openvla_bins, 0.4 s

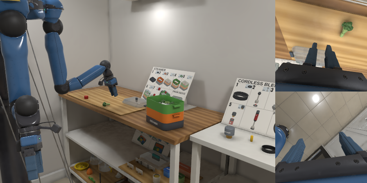R -336 268 822, 18 98 -8, 21 -12 -97, 94. L -167 19 1784, 24 88 42, -66 -17 73, 24. Base. Camera 530, 0 -97 -22

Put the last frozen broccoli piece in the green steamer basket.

128 128 128 128 128 128 255 88 135 168 129 122 124 66 128 128 128
